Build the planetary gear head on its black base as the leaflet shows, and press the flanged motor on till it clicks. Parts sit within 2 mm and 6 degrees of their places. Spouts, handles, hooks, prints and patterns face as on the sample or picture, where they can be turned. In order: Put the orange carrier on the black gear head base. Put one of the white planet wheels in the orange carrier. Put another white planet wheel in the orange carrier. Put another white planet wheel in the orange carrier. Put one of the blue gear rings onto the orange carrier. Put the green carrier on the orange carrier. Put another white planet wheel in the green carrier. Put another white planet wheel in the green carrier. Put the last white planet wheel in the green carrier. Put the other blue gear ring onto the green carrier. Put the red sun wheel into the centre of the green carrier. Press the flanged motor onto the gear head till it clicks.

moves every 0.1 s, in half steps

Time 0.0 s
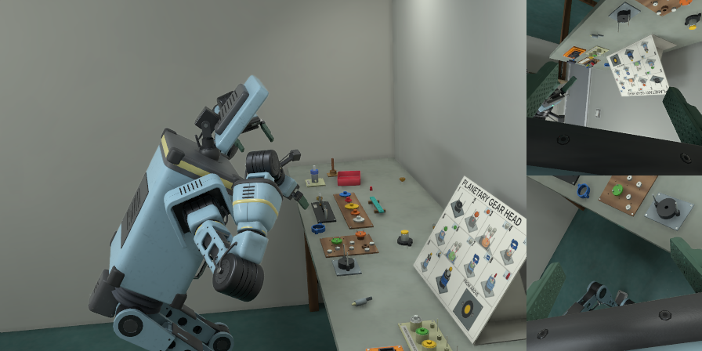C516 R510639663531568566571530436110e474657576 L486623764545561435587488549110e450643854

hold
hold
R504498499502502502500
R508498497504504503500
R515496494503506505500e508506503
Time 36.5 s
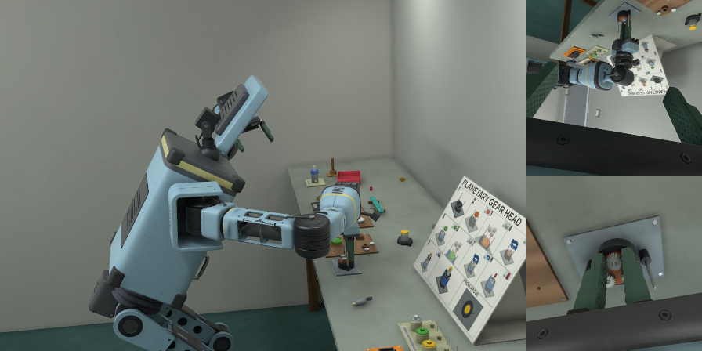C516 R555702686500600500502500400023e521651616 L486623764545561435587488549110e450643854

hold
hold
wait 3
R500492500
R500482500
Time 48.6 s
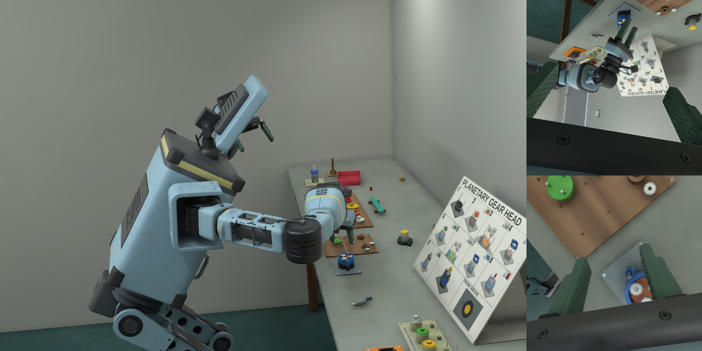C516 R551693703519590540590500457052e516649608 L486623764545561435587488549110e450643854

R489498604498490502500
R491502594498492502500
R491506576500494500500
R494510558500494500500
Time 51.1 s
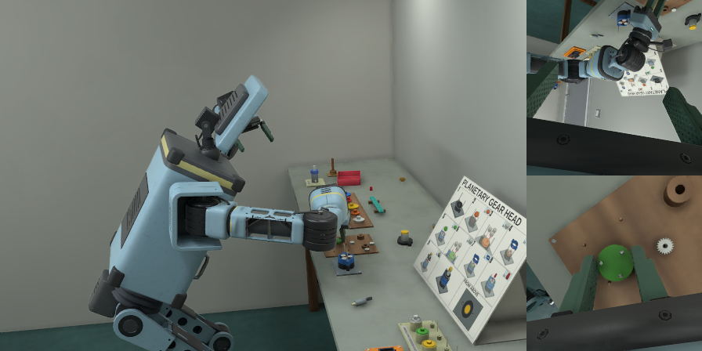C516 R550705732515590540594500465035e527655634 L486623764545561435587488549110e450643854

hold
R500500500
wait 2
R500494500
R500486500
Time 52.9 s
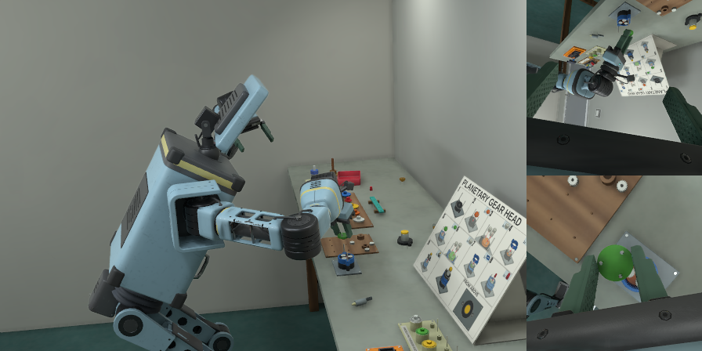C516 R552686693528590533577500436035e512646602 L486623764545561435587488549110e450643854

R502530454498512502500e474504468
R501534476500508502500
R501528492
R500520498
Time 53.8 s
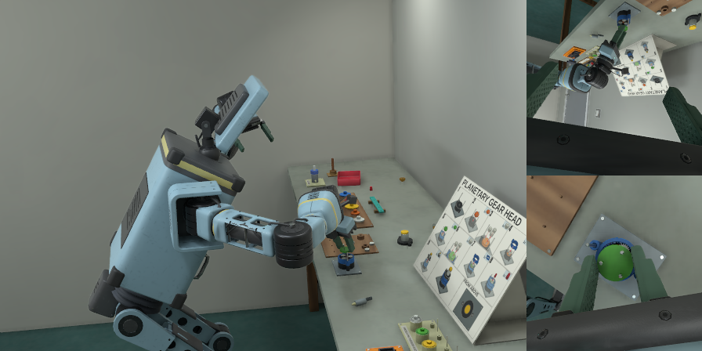C516 R552693686529591531573500431035e508648598 L486623764545561435587488549110e450643854

R502508502
R502510502
R500510502
R500510500
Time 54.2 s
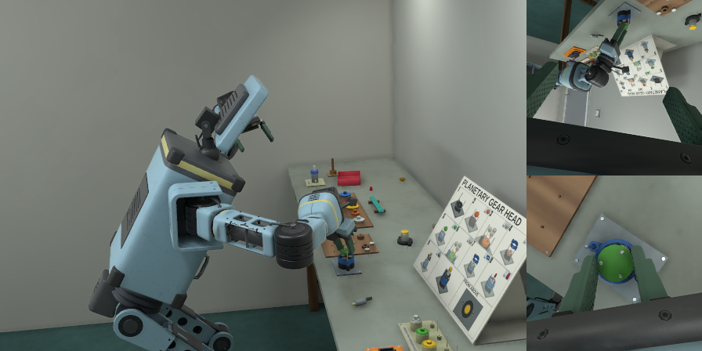C516 R552695686529591531573500431035e508649598 L486623764545561435587488549110e450643854

R500510500
R500510500
R500510500
R500510500
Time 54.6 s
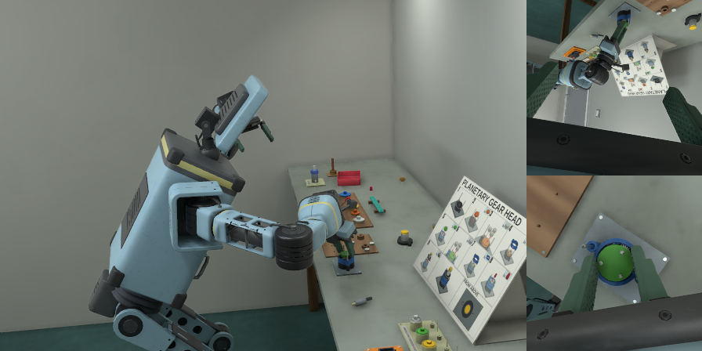C516 R552698686529591531573500431035e508650598 L486623764545561435587488549110e450643854

R500510500
R500508500
hold
hold
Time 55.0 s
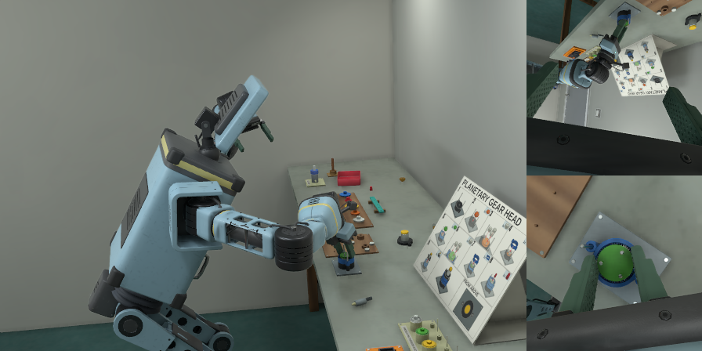C516 R552699686529590531573500431035e508650598 L486623764545561435587488549110e450643854

R500502500500500500510
R500500500500500500508
hold
hold
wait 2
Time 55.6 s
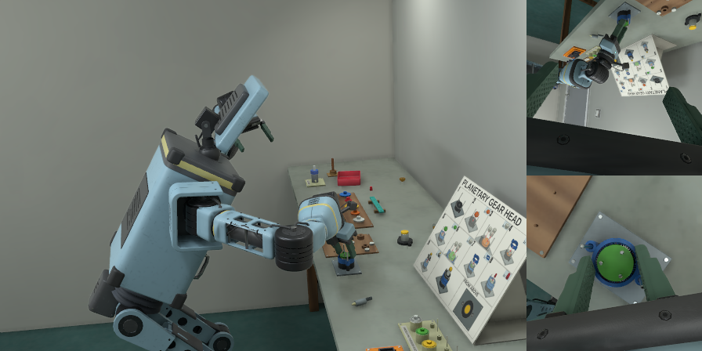C516 R552699686529590531573500431043e508650598 L486623764545561435587488549110e450643854

R500492500
R500486500
R501476506498498502500
R504472517495498503500
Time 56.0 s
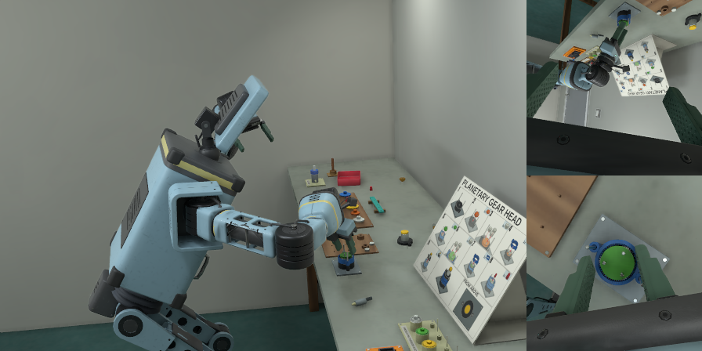C516 R553695687529591530573500432043e509649598 L486623764545561435587488549110e450643854

R511480538491498507500
R516492561486498512500e558482579
R519500579482496516500
R522504590480494515480
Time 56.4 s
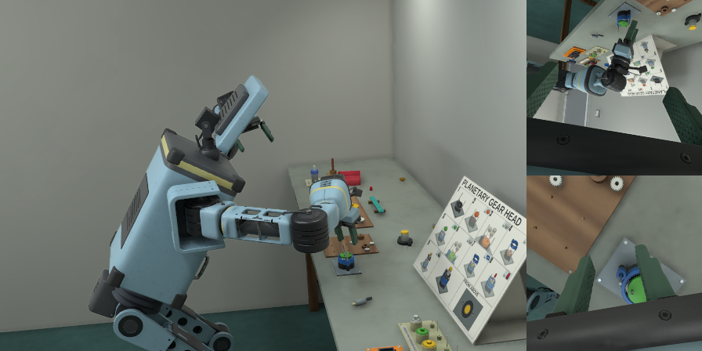C516 R555693699520595522574500433043e520646614 L486623764545561435587488549110e450643854

R523508594480494515500
R523510592480496515500
R521514582482496516500
R516518571484496514500
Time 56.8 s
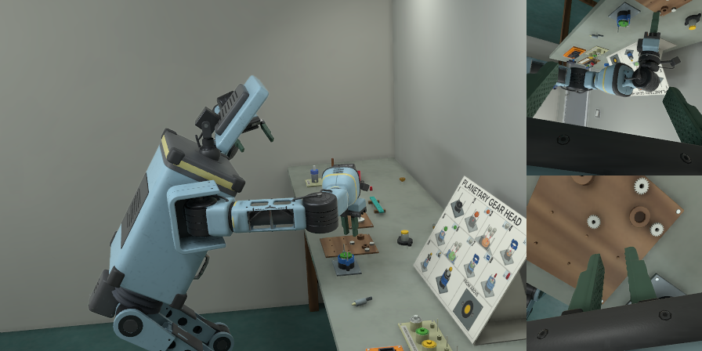C516 R560695718507599509577500436023e529645642 L486623764545561435587488549110e450643854

R513522554486498510500
R511522540491498507500
R507520523493498505500
R503516508
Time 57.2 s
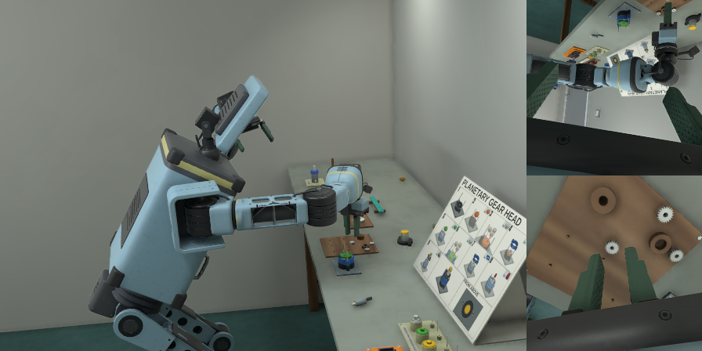C516 R562700728500600500578500438023e530646657 L486623764545561435587488549110e450643854

R502508502
hold
R500498500500500500500
hold
R500500500
R500504500
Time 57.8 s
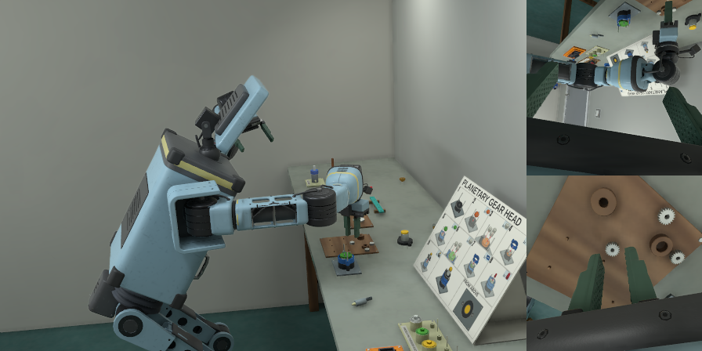C516 R562700728500600500578500438023e530647658 L486623764545561435587488549110e450643854

R498508500500504500500
R498514500500508500500
R498520502500510500500
R498526502500510500500
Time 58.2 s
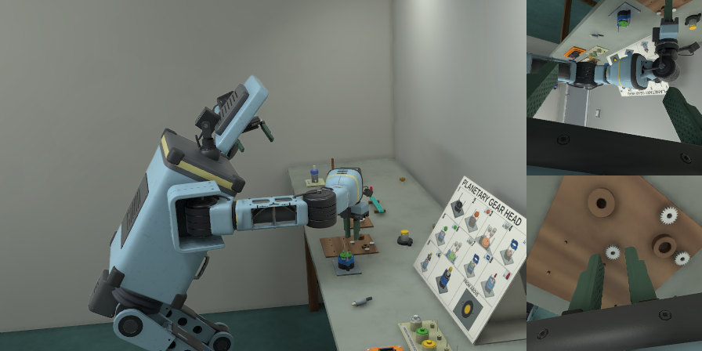C516 R562703728500600500575500434023e530648658 L486623764545561435587488549110e450643854

R498526500500508500500
R498520500
R500512500
R500506500
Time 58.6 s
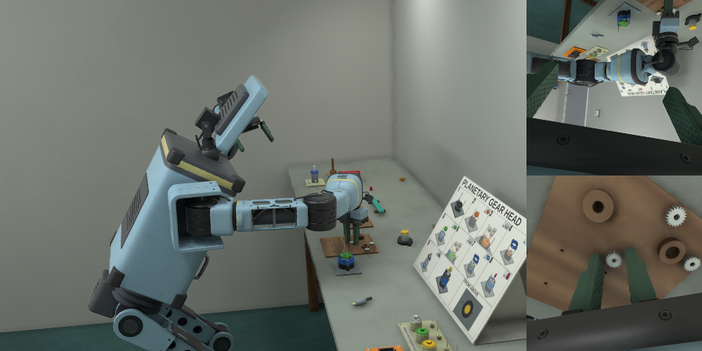C516 R562707728500600500573500431023e530650658 L486623764545561435587488549110e450643854

hold
R500502500500500500477
hold
R500500500
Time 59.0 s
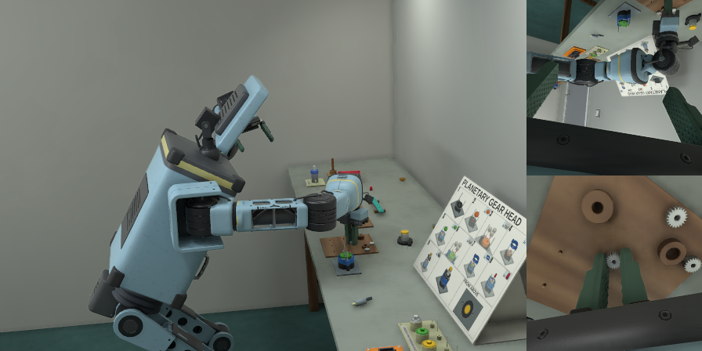C516 R562708728500600500573500431013e530651658 L486623764545561435587488549110e450643854

hold
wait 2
R500492500
R500484500
R499468496500498500500
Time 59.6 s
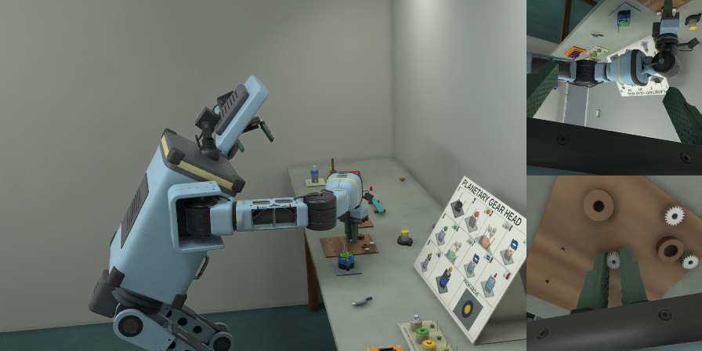C516 R562706728500600500573500431013e530650658 L486623764545561435587488549110e450643854

R498454488500494500500
R492444469500492500500
R487442448500488500500e500464445
R482446425500486500500
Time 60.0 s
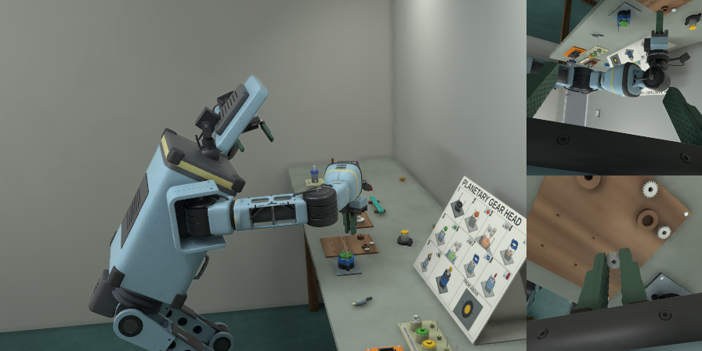C516 R560694719501600500578500437013e530644650 L486623764545561435587488549110e450643854

R477456408500486502500
R474470397500486502500
R476480398498486500500
R475490404498486500500
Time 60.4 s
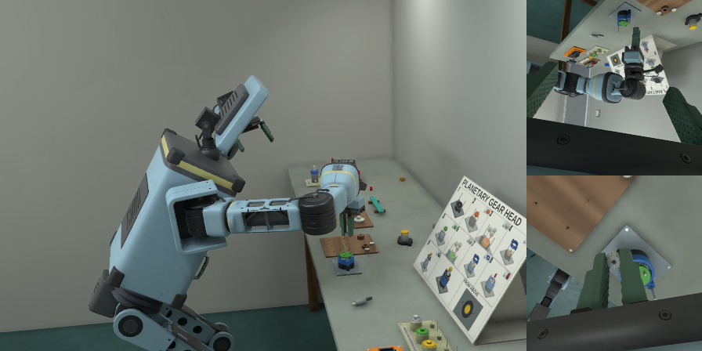C516 R555688701501600500583499444013e526641629 L486623764545561435587488549110e450643854

R478498414500488502500
R482504429500490502500
R487508446500492502500
R493510467498494500500
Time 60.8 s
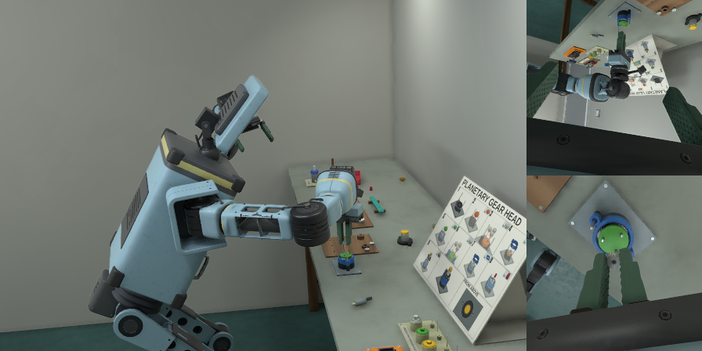C516 R551688685500600500587500451013e520642615 L486623764545561435587488549110e450643854

R496512483
R497508494
hold
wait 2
R500502500
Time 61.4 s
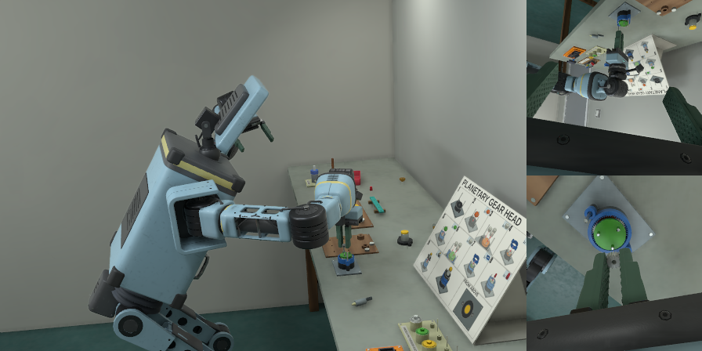C516 R550690683500600499588499452013e519643613 L486623764545561435587488549110e450643854

R500506500
R500510502
R500510502
R498510502
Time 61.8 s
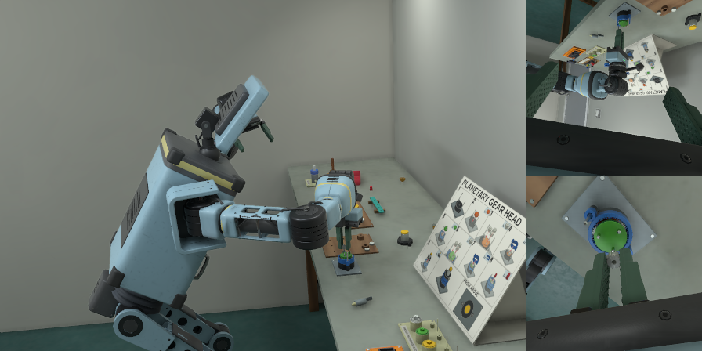C516 R550691683500600499588499452013e519643613 L486623764545561435587488549110e450643854

R498512500
R500512500
R500510500e500498500
R500510500e500498500
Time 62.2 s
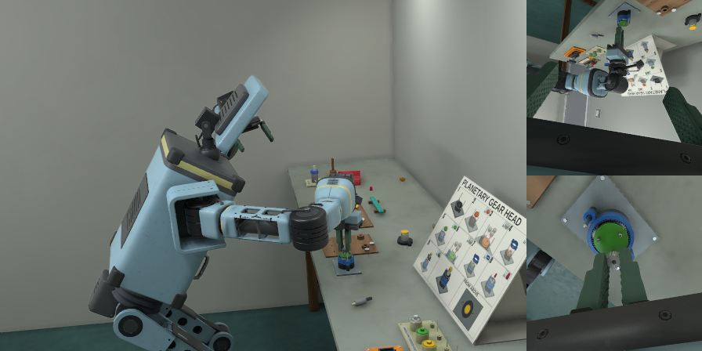C516 R550694683500600499588499452013e519644613 L486623764545561435587488549110e450643854

R500510500e498500498
R500510500
R500510500
R500512500
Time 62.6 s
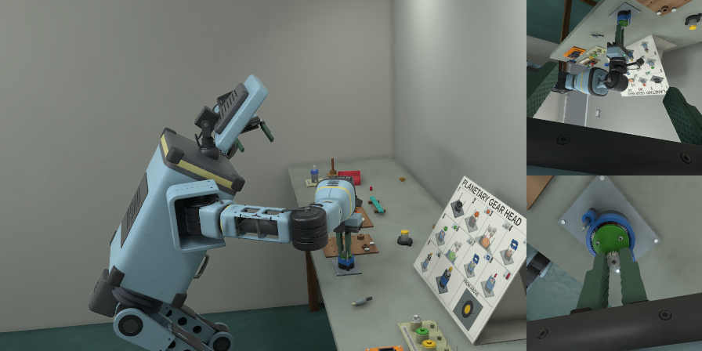C516 R550696683500600499588499452013e519644613 L486623764545561435587488549110e450643854

R500510500
R500508500
R500506500
hold
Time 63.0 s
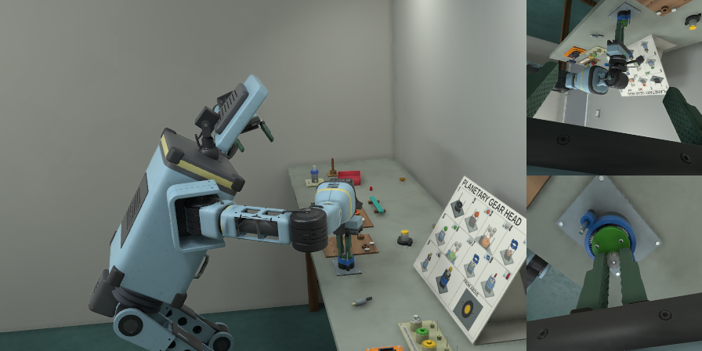C516 R550698683500600499588499452013e519645613 L486623764545561435587488549110e450643854

hold
R498500500
R498498498500498500510
R498498498500498500506
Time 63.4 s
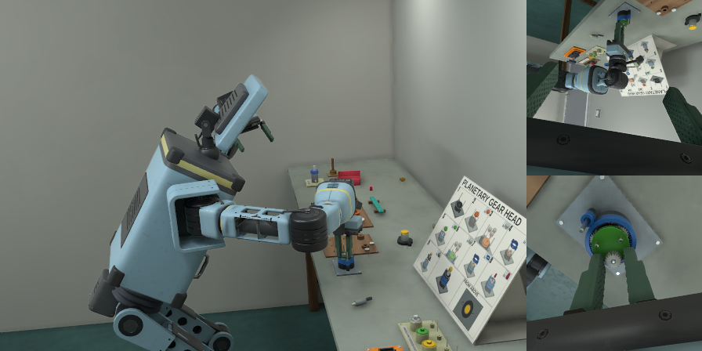C516 R550698683500600499588499453021e519645612 L486623764545561435587488549110e450643854

hold
hold
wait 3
R500492500
R502484502
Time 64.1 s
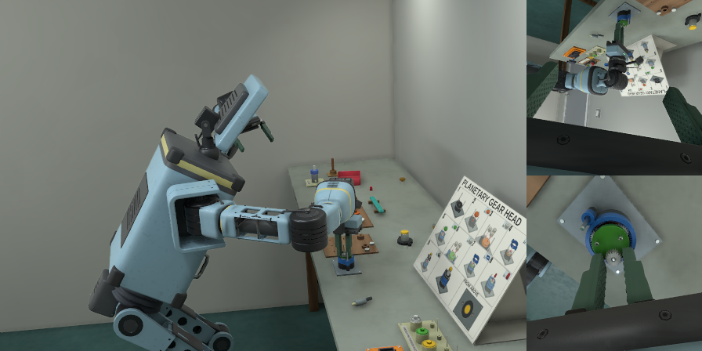C516 R550696683500600499588499453019e519645612 L486623764545561435587488549110e450643854

R507470509
R515462520500498500500
R533462541500496500500
R548472559500496500504
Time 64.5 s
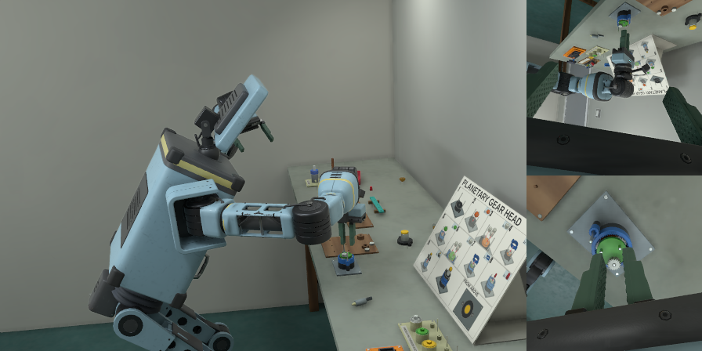C516 R555689689500600500589500454021e522642618 L486623763545561435587488549110e450643854

R560488575500494500500
R565504584500494500500
R562522579500494500500
R551538566500494498500
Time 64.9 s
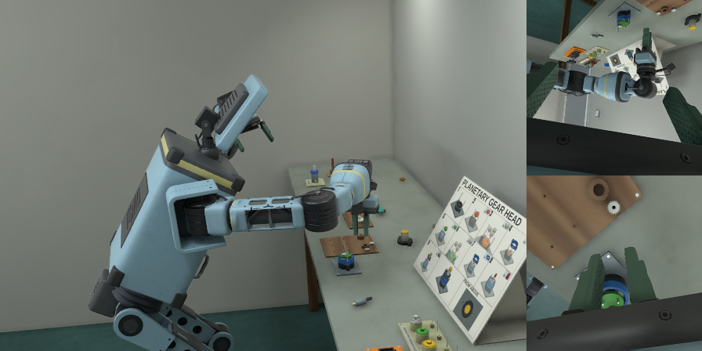C516 R568691705499600499591500458023e528642638 L486623764545561435587488549110e450643854

R536546545502496498500
R522546527
R510536512500498498500
R503524505
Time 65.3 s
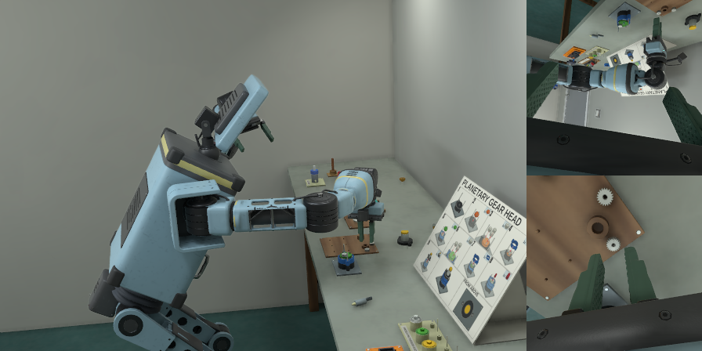C516 R572699711500600500592500460023e530646646 L486623764545561435587488549110e450643854

R502512500
hold
hold
hold
R500504502500498500500
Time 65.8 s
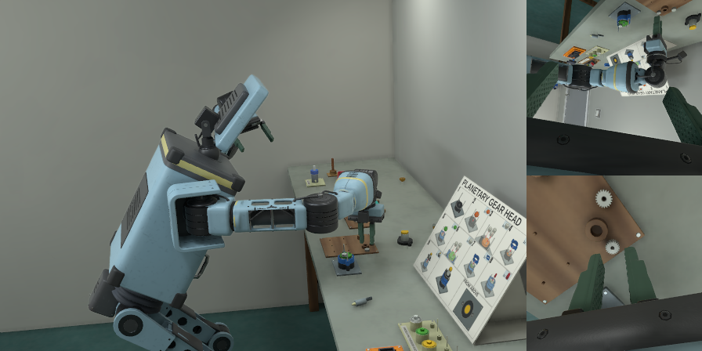C516 R572700711500600500592500460023e530647646 L486623764545561435587488549110e450643854

R500508502500496500500
R498516502500492502500
R498520500500490502500
R500524500500490500500
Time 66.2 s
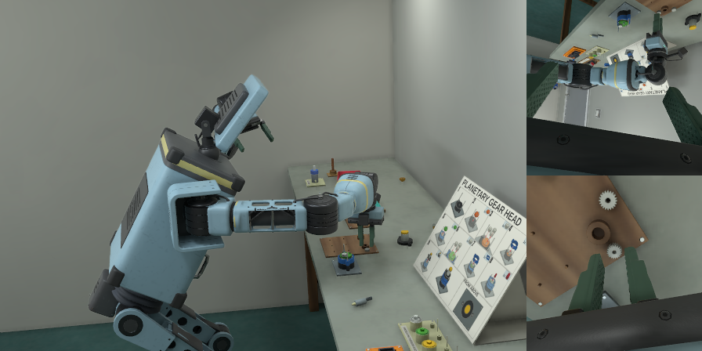C516 R572703711499600500593500464023e530649647 L486623764545561435587488549110e450643854

R500524500502492500500
R500522500
R500514500
R500506500
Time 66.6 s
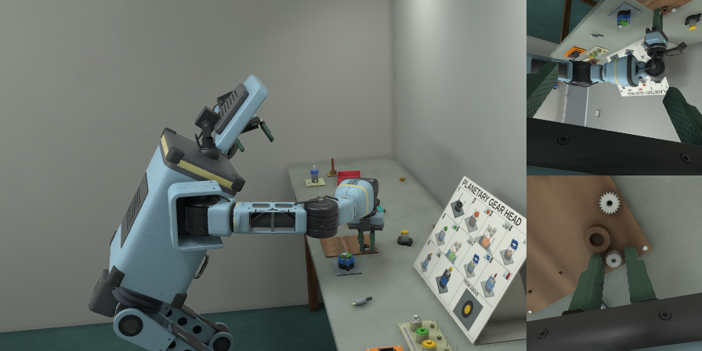C516 R572708711499600501595501468023e529651647 L486623764545561435587488549110e450643854

hold
R500500500500500498477
hold
hold
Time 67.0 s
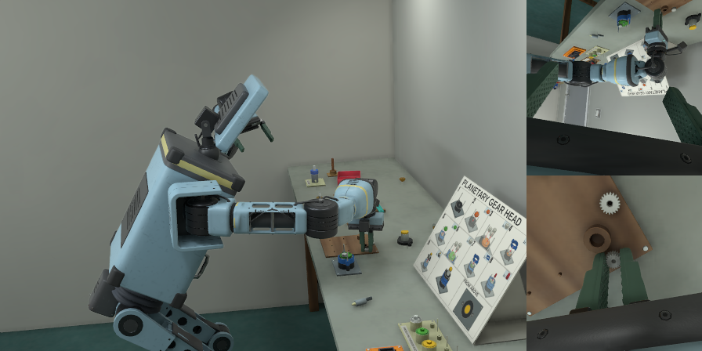C516 R572708711500600501595500468014e529651646 L486623764545561435587488549110e450643854

hold
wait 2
R500494500
R500484500
R498468498500502500500
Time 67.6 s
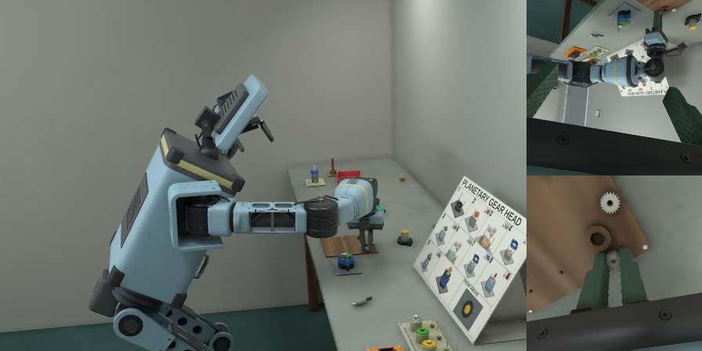C516 R572707711500600501595500468013e529650646 L486623764545561435587488549110e450643854

R495456493498504502500e501472494
R482446481500508502500e498466473
R468442467500510500500
R453444449500512500500
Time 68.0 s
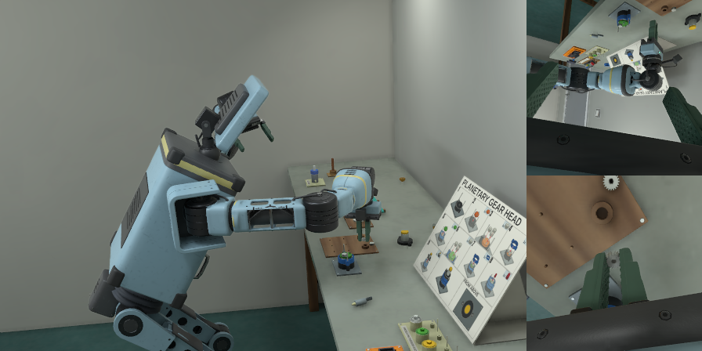C516 R568695707500600501593500463013e529644641 L486623764545561435587488549110e450643854

R440456437500512502500
R438472435500510502500
R442486441500510502500
R450496451500508502500
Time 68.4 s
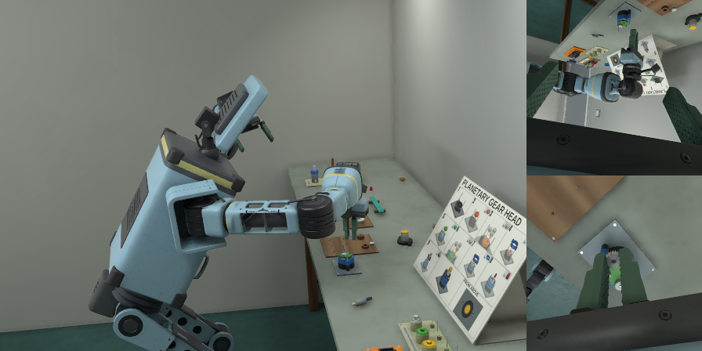C516 R555689694500600501590500456013e524641624 L486623764545561435587488549110e450643854

R461502462500506502500
R475508474500504502500
R488510486500504500500
R495506495500502500500
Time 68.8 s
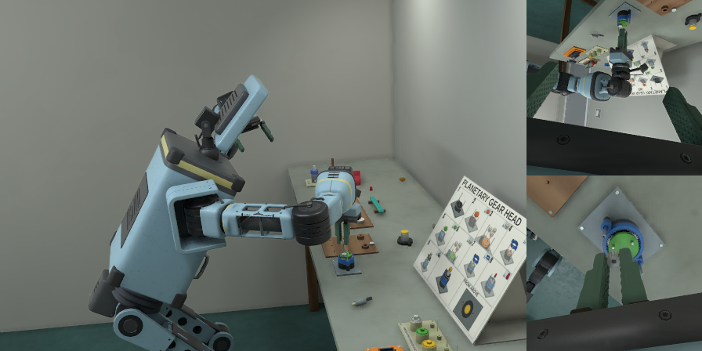C516 R550689688500600501588501453013e521642617 L486623764545561435587488549110e450643854

hold
hold
hold
R500502500
R502506502
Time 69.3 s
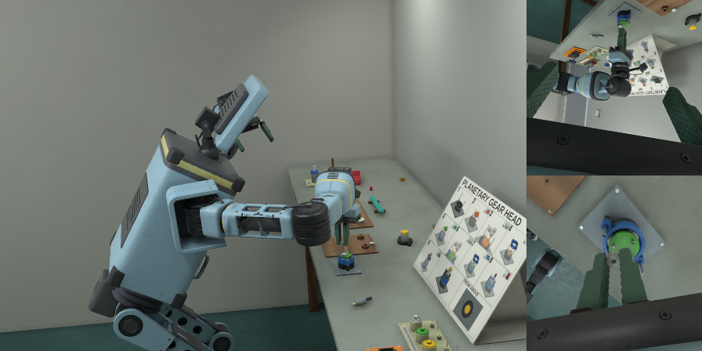C516 R549690688500600501588500452013e521642616 L486623764545561435587488549110e450643854

R502510502
R500512502
R500512500
R500510500
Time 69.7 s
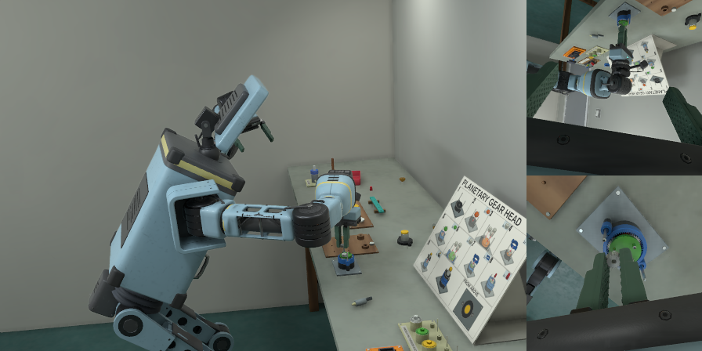C516 R549693688500600501588501453013e521644617 L486623764545561435587488549110e450643854

R500510500
R500510500
R500512500
R500512500
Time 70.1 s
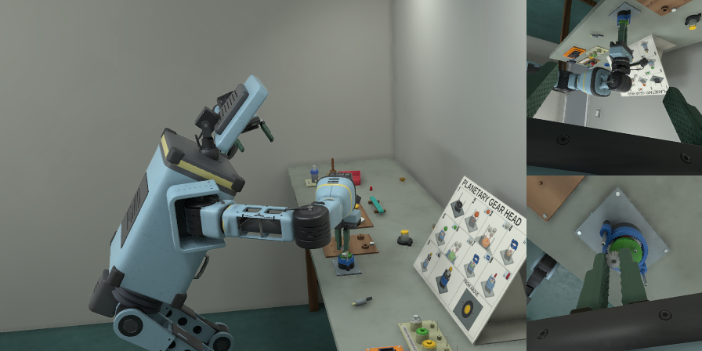C516 R549695688500600501588500452013e521645617 L486623764545561435587488549110e450643854

R500510500
R500510500
R500510500
R500510500
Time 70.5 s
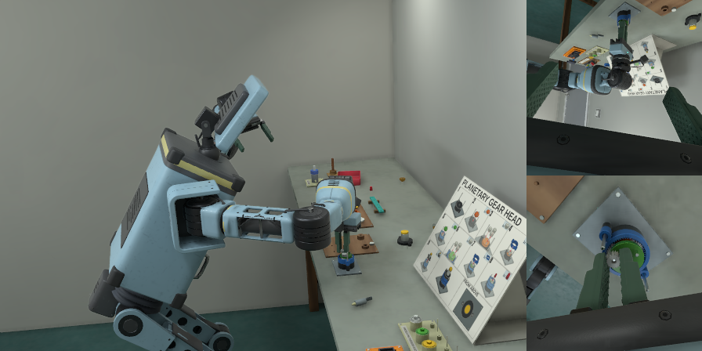C516 R549697688500600501588500452013e521646617 L486623764545561435587488549110e450643854

R500510500
hold
hold
R500502500502500500510
R500502500502500502506
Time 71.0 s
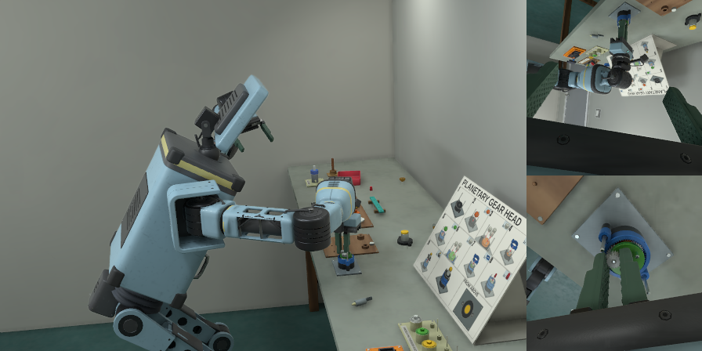C516 R550698688500600501588500452018e521646616 L486623764545561435587488549110e450643854

R500500500
R500500502500500500500
hold
hold
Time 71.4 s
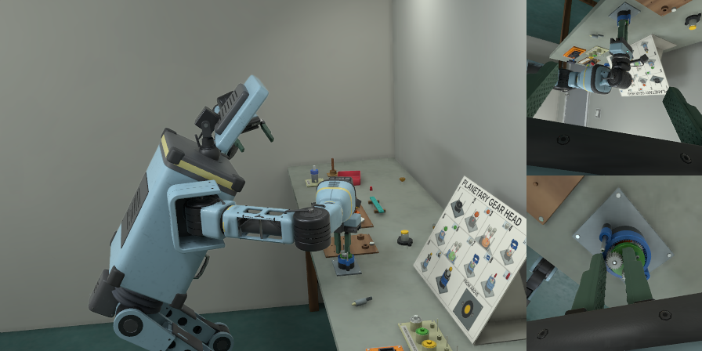C516 R549698688500600501588501452019e521646617 L486623764545561435587488549110e450643854

hold
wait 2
R500494500
R500484500
R504472503500502500500e503482506
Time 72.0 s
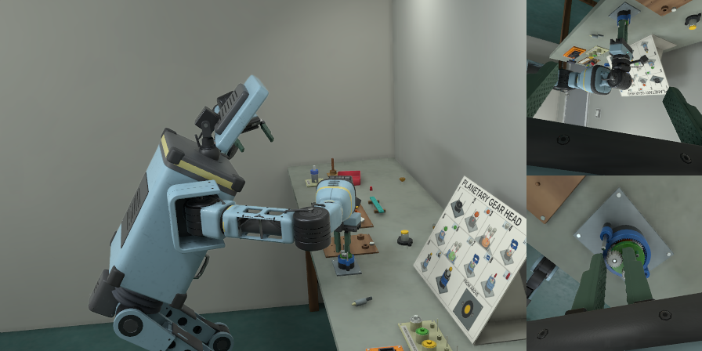C516 R549696689500600501588501452019e521646617 L486623764545561435587488549110e450643854

R510464512500506500500e508476517
R528470532498516500500
R545482555500526500500
R557496571500532500500
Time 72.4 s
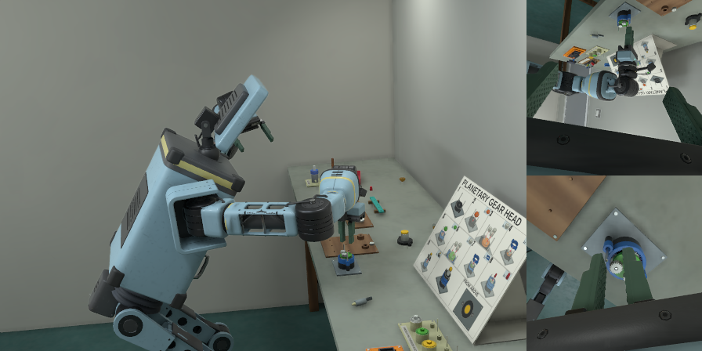C516 R555690695500600501582501443019e525642624 L486623764545561435587488549110e450643854

R566502578500534500504
R567508580498536500500
R566514580498538500500
R558522573500534498500
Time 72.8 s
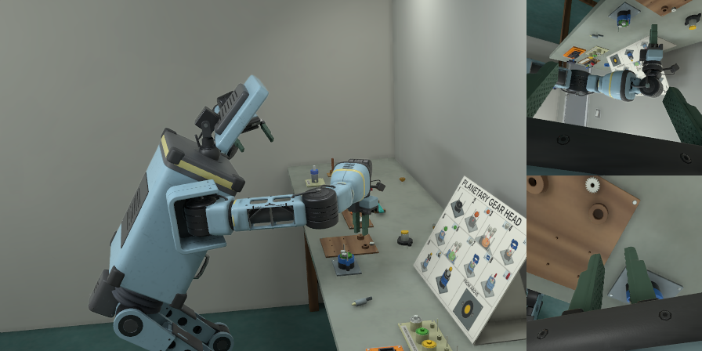C516 R569691712499600500564501423023e530642646 L486623764545561435587488549110e450643854

R552528562500530498500
R540532546500526498500
R528532532500520498500
R516528516500512498500
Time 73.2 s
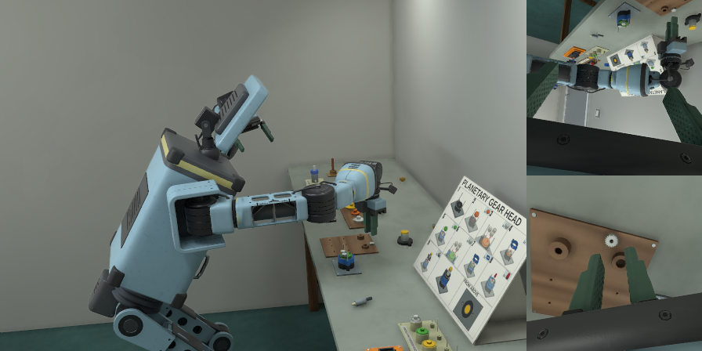C516 R577697722499600500549500413023e530645662 L486623764545561435587488549110e450643854

R507520507500508500500
R502510500
R500504500
hold
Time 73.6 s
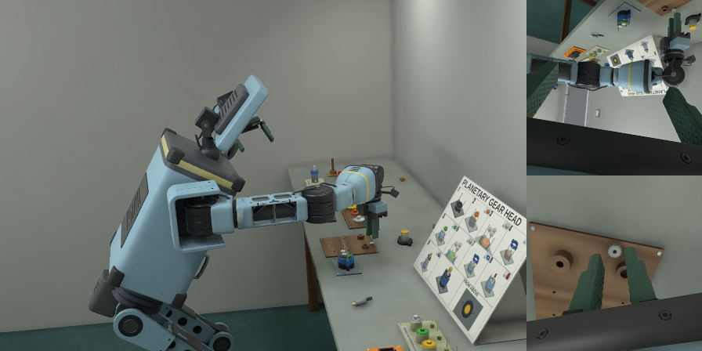C516 R578700723499600500545500411023e529647664 L486623764545561435587488549110e450643854

hold
R500506500
R498514500
R496526499
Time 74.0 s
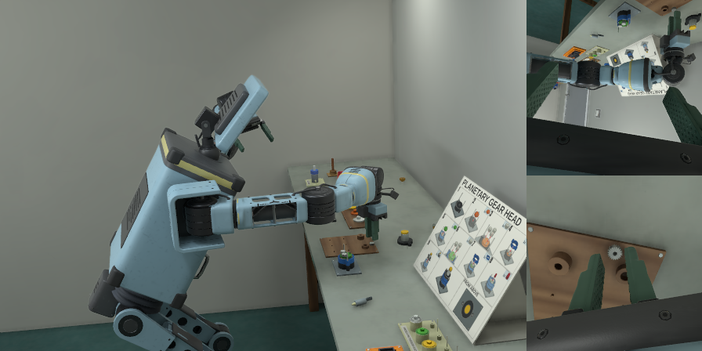C516 R578702723500600500545500411023e529647664 L486623764545561435587488549110e450643854

R498532500
R498528500
R500518500
R500510500
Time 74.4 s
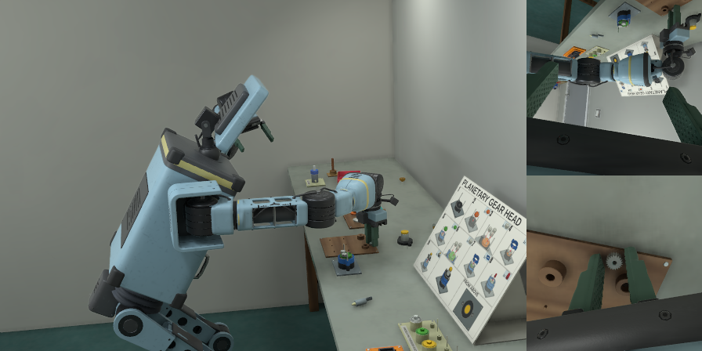C516 R578707723500600500545500411023e529650663 L486623764545561435587488549110e450643854

hold
hold
R500502500500500498477
hold
hold
